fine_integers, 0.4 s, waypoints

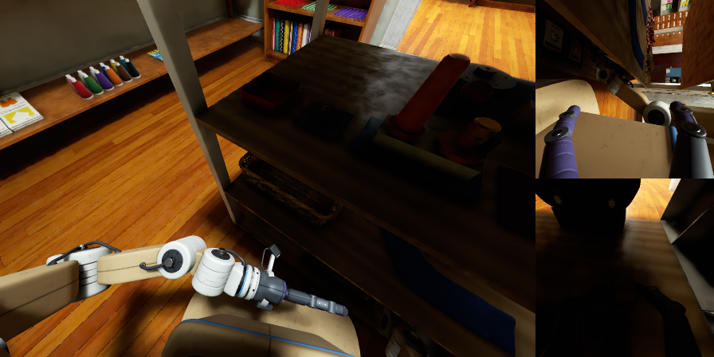R 403 -436 79, 79 -33 -51, -38 -92 0, 21, tips 0 -19 145, 0 19 145. L 229 -93 381, -8 -94 -34, -4 -34 94, 126, tips 0 75 146, 0 -74 147. Base. Head 10 55. Camera 214 12 858, 56 10 -82, 17 -98 0
40320,-43563,7923,25275,-5007,14337,2143,0,-1934,14487,0,1869,14537,22941,-9307,38131,19180,-859,-504,12610,0,7454,14603,0,-7399,14658,0,0,0,1748,9594

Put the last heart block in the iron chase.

35715,-42445,10896,25111,-4838,14624,643,0,523,13315,0,-1629,12733,22922,-9292,38144,19177,-858,-505,12610,0,7458,14600,0,-7410,14652,5,12,2,1732,9592
